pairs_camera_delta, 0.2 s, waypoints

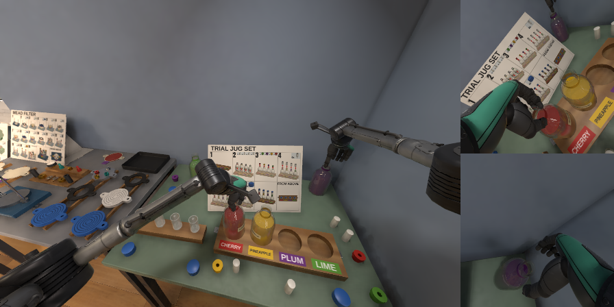R 463 35 707, 0 84 55, 78 -34 52, 76, tips 15 1 124, 21 92 125, 4 93 125, -13 92 122, -27 93 108. L 22 170 523, 0 84 55, -52 47 -71, 21, tips 16 -26 124, 22 -58 124, 5 -66 126, -12 -55 120, -28 -60 109. Base. Head -4 29. Camera 595, 0 -84 -55

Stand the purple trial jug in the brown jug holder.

R: position x=-6 y=+12 z=+10 grip=-18 thumb thumb_x=+0 thumb_y=+11 thumb_z=+0 index index_x=+0 index_y=-10 index_z=+0 middle middle_x=+0 middle_y=-10 middle_z=+0 ring ring_x=+0 ring_y=-10 ring_z=+0 little little_x=+0 little_y=-10 little_z=+1 | L: position x=+0 y=+0 z=+1 rotation rx=+0.2 ry=+0.0 rz=+0.1 grip=-13 thumb thumb_x=+0 thumb_y=-4 thumb_z=-1 index index_x=+0 index_y=+1 index_z=-1 middle middle_x=+0 middle_y=+2 middle_z=-1 ring ring_x=+0 ring_y=+1 ring_z=+0 | base forward=+0 left=+0 turn_left=+0.0
